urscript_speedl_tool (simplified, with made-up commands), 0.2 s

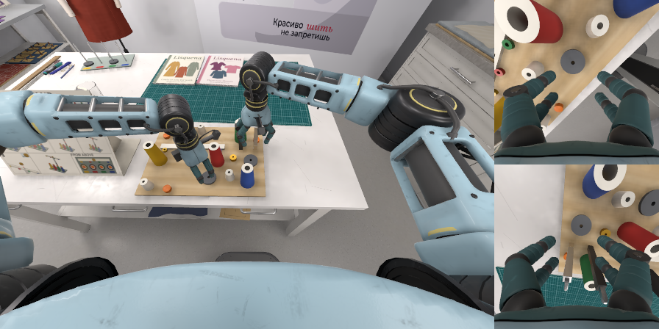R 25 425 379, 0 100 0, -99 0 -16, 58, tips 19 -37 131, 19 37 131, -19 38 130, -19 -37 130. L -152 462 276, 0 100 -1, 58 -1 -81, 58, tips 19 37 131, 19 -37 131, -19 -38 131, -19 38 131. Base. Head 0 57. Camera 562, 0 84 54, 100 0 0

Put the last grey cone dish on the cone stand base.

right: speedl(in_tool([-0.030, 0.038, 0.187, 0.00, 0.01, 0.03]), a=5)
right: rq_move(122)
right: set_thumb([0.000, 0.000, 0.000])
right: set_index([0.000, 0.000, 0.000])
right: set_middle([0.000, 0.000, 0.000])
right: set_ring([0.000, 0.000, 0.000])
left: speedl(in_tool([-0.008, -0.018, 0.106, 0.00, 0.00, 0.00]), a=5)
left: rq_move(122)
left: set_thumb([0.000, 0.000, 0.000])
left: set_index([0.000, 0.000, 0.000])
left: set_middle([0.000, 0.000, 0.000])
left: set_ring([0.000, 0.000, 0.000])
set_base([0.000, 0.000, 0.00])
set_head([0.00, 0.00])
